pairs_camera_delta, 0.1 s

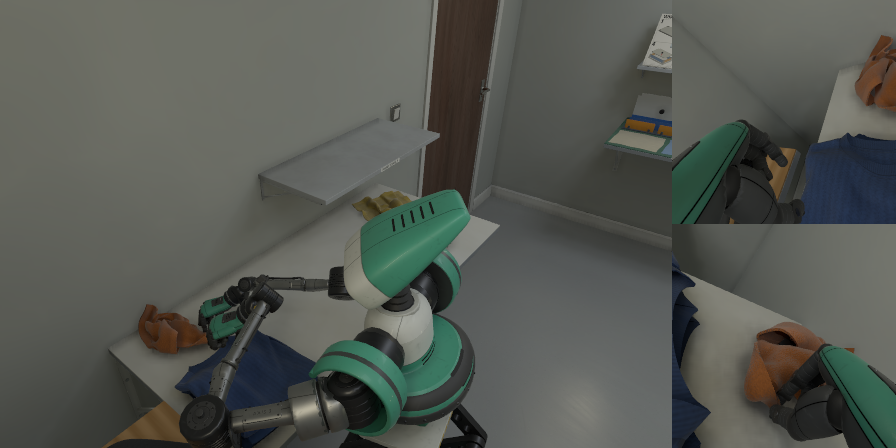R -432 363 1609, -26 86 44, -93 -10 -35, 0, tips 16 39 124, 16 53 126, 6 44 68, -10 40 60, -21 39 55. L -302 327 1281, -15 85 51, 99 10 11, 25, tips 14 -19 124, 15 -74 125, 6 -43 74, -10 -40 66, -21 -39 59. Base. Camera 1170, -2 -85 -53

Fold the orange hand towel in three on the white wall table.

R: position x=+2 y=-20 z=-6 rotation rx=-0.3 ry=+0.0 rz=+2.1 thumb thumb_x=+2 thumb_y=+26 thumb_z=-11 index index_x=+5 index_y=-29 index_z=-14 middle middle_x=+0 middle_y=+0 middle_z=-3 ring ring_x=+0 ring_y=+0 ring_z=-1 little little_x=+0 little_y=+0 little_z=-2 | L: position x=+0 y=+0 z=+0 grip=-1 thumb thumb_x=+0 thumb_y=+0 thumb_z=+0 index index_x=+0 index_y=+0 index_z=+0 middle middle_x=+0 middle_y=+0 middle_z=+0 ring ring_x=+0 ring_y=+0 ring_z=+1 little little_x=+0 little_y=+0 little_z=+1 | base forward=+0 left=+0 turn_left=+0.0
